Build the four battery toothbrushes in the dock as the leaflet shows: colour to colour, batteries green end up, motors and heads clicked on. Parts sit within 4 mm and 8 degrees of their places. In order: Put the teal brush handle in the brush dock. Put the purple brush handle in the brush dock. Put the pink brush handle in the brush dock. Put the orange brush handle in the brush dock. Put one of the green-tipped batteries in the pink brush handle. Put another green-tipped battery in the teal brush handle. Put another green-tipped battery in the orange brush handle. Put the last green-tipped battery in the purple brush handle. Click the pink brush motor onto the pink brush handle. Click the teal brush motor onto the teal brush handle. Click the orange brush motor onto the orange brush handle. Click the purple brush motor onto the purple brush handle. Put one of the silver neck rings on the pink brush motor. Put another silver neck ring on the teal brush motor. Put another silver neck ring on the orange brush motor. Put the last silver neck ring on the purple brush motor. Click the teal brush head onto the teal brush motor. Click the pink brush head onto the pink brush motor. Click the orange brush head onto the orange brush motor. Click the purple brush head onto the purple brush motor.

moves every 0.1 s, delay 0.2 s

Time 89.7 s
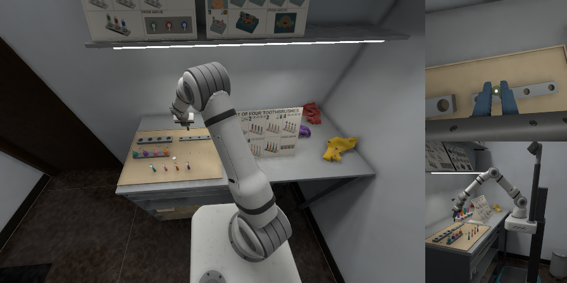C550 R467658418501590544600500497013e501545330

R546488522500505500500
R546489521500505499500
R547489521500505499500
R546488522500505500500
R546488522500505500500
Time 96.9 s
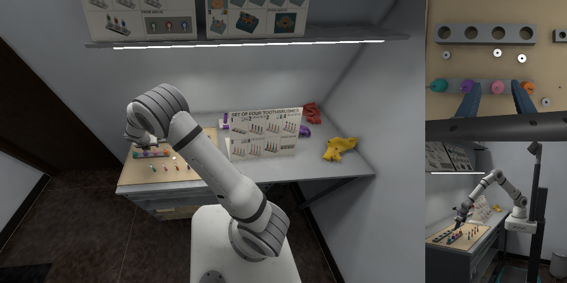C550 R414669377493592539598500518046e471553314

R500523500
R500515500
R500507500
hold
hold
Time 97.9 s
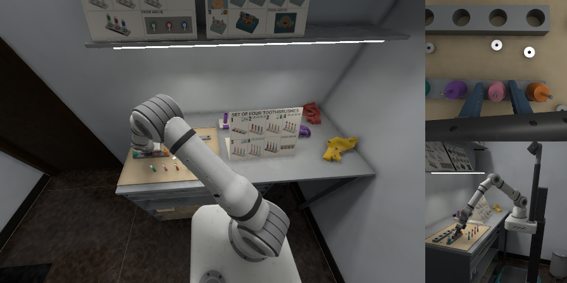C550 R414681377493592539598500518029e468560316

hold
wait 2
R500491500
R500481500
R503472502
R508470506500501500500
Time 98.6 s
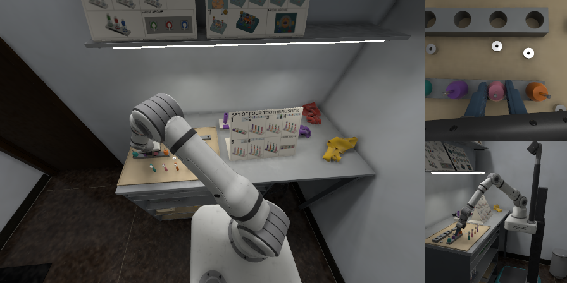C550 R414678377493592539598500518028e469557315

R519476517500503500500
R530484527500505500500
R538490533500506500500
R542492535500507500500
R543493535500507500500
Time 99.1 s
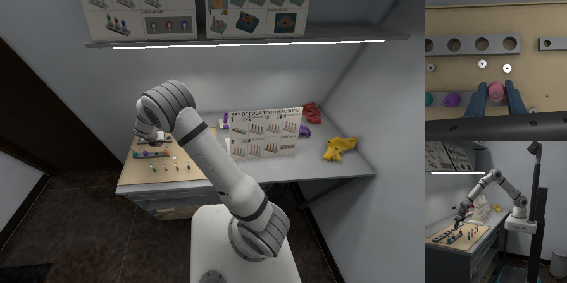C550 R426667387495592539599500511028e479550318

R544493534500507500500
R544493532500507500500
R545493531500507499500
R546493530500506499500
R546493530501506500500
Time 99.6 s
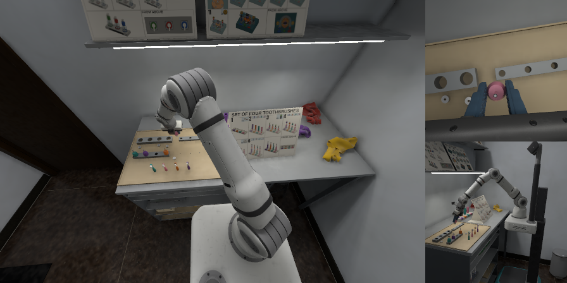C550 R450663406500592539600500498028e491548326

R548492529501507500500
R548492527500507500500
R548493526500506500500
R549493525500506499500
R550493524500507499500
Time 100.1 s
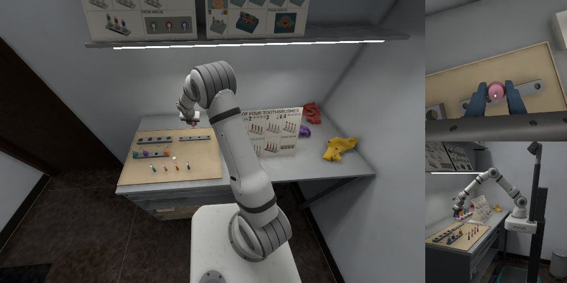C550 R476659421505592539599501486028e504546333

R551493522500507500500
R551493521500506500500
R551492520501506499500
R551493519501506499500
R552493517500506500500
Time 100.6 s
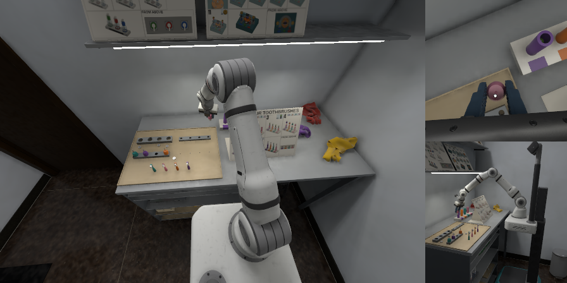C550 R504655433510592538597500474028e517546338

R553492516500506500500
R554493515500506500500
R553493514500506500500
R553493512500506500500
R554492511500506499500
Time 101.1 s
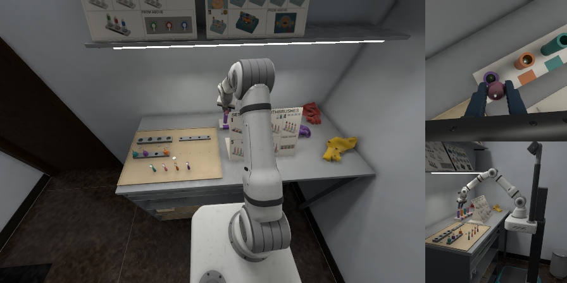C550 R534652441514592536593500464028e530548342

R554492510500506499500
R554493508500506500500
R555493508501505500500
R555493506501505499500
R554494505500506499500
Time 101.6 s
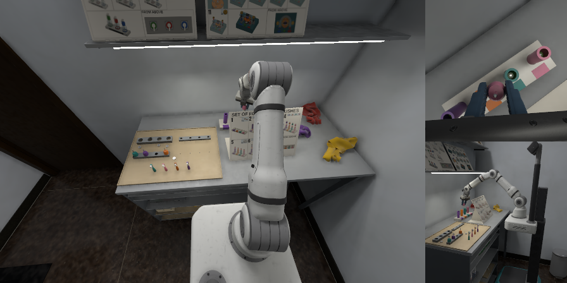C550 R563648446518592535589500454028e544551344

R548499504500505500500
R539505503500504500500
R524513501
R511517500
R503512500
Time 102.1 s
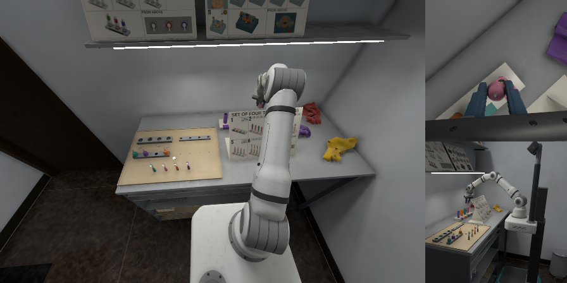C550 R586649448521592533585500447028e554556346

hold
hold
hold
hold
R500505500
R500510500
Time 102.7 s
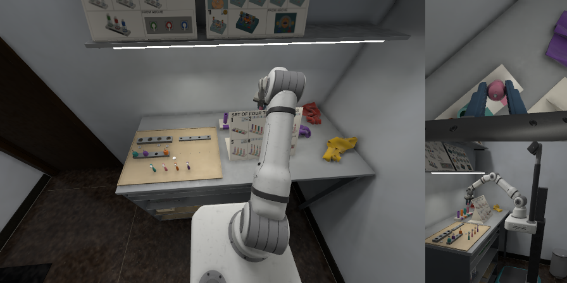C550 R587652448521592533585500447028e555558347

R500512500
R500512500
R500511499
R500510499
hold
